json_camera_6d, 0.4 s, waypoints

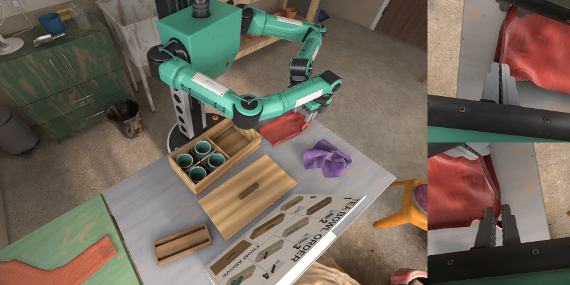R 445 -109 1020, -4 62 78, 89 -34 31, 9. L 400 -164 1063, 15 76 63, -81 46 -36, 2. Base. Camera 800, -3 -60 -80
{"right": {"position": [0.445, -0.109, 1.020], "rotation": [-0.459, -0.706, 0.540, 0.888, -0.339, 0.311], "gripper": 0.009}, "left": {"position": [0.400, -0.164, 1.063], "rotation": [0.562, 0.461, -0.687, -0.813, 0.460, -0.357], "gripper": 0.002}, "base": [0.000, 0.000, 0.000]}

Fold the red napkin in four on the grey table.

{"right": {"position": [0.391, -0.111, 0.966], "rotation": [-0.458, -0.705, 0.542, 0.888, -0.336, 0.313], "gripper": 0.005}, "left": {"position": [0.346, -0.165, 1.009], "rotation": [0.558, 0.461, -0.690, -0.816, 0.459, -0.353], "gripper": 0.000}, "base": [0.000, 0.000, 0.001]}
